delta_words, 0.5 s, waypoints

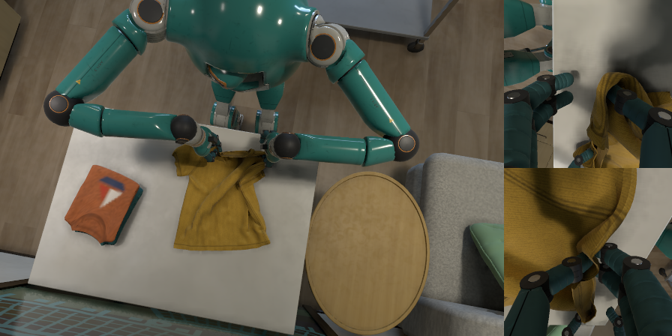R -127 1143 303, 26 96 0, 3 0 100, 0, tips 0 -2 143, 12 5 149, -12 2 147. L 37 1149 311, -21 95 22, -3 22 -97, 34, tips 0 28 146, 12 -23 147, -12 -24 147. Base. Camera 1179, -1 98 21, 100 1 0

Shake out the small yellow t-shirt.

R right 0 tipaway 0 open 1t500526483i500471482m500474483 L up 11 near 1 tipaway 0 open 11t500505500i500493500m500494500 B500500500
